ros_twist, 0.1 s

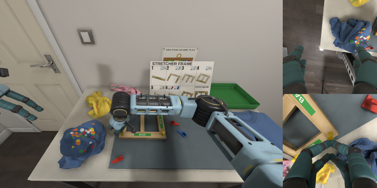R 431 62 878, 18 17 -97, -71 71 -1, 0, tips 18 -3 129, 19 6 130, -19 4 131, -19 -4 131. L 400 372 1082, 0 0 -100, 0 -100 0, 112, tips 19 66 131, 19 -66 131, -19 -66 131, -19 66 131. Base. Camera 137 -10 1357, 74 -11 -66, -14 -99 0

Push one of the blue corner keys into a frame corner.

right_twist: {linear: {x: 0.035, y: -0.141, z: 0.002}, angular: {x: -0.04, y: 0.06, z: 0.04}}
right_gripper: {position: 0.000}
right_thumb: {thumb_x: -0.003, thumb_y: -0.191, thumb_z: 0.109}
right_index: {index_x: 0.000, index_y: 0.246, index_z: 0.185}
right_middle: {middle_x: 0.000, middle_y: 0.251, middle_z: 0.190}
right_ring: {ring_x: 0.000, ring_y: -0.250, ring_z: 0.194}
left_twist: {linear: {x: 0.000, y: 0.000, z: 0.000}, angular: {x: 0.00, y: 0.00, z: 0.00}}
left_gripper: {position: 0.112}
left_thumb: {thumb_x: 0.000, thumb_y: 0.000, thumb_z: 0.000}
left_index: {index_x: 0.000, index_y: 0.000, index_z: 0.000}
left_middle: {middle_x: 0.000, middle_y: 0.000, middle_z: 0.000}
left_ring: {ring_x: 0.000, ring_y: 0.000, ring_z: 0.000}
cmd_vel: {linear: {x: 0.000, y: 0.000}, angular: {z: 0.00}}
